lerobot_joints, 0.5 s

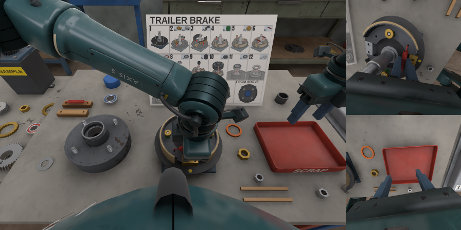R joints 120 72 -118 115 98 -88 29, 391 -341 128, -1 -1 -100, 19 -98 0, 65. L joints 107 4 -105 115 -92 74 21, 326 -43 84, 20 0 -98, -98 0 -20, 12. Torso joints 366. Base. Camera 108 0 452, 66 0 -75, 0 -100 0
{"right_j1.pos": 119.6, "right_j2.pos": 72.2, "right_j3.pos": -117.7, "right_j4.pos": 114.9, "right_j5.pos": 98.2, "right_j6.pos": -87.6, "right_j7.pos": 29.2, "right_grip.pos": 59, "left_j1.pos": 106.5, "left_j2.pos": 4.4, "left_j3.pos": -105.4, "left_j4.pos": 115.4, "left_j5.pos": -91.9, "left_j6.pos": 74.3, "left_j7.pos": 20.7, "left_grip.pos": 11, "t1.pos": 366.4, "forward.pos": 0.0, "left.pos": 0.0, "turn_left.pos": 0.0}

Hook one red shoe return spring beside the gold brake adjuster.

{"right_j1.pos": 119.6, "right_j2.pos": 72.2, "right_j3.pos": -117.7, "right_j4.pos": 114.9, "right_j5.pos": 98.2, "right_j6.pos": -87.6, "right_j7.pos": 29.2, "right_grip.pos": 59, "left_j1.pos": 106.2, "left_j2.pos": 4.3, "left_j3.pos": -105.8, "left_j4.pos": 115.4, "left_j5.pos": -92.3, "left_j6.pos": 74.1, "left_j7.pos": 20.9, "left_grip.pos": 25, "t1.pos": 366.4, "forward.pos": 0.0, "left.pos": 0.0, "turn_left.pos": 0.0}
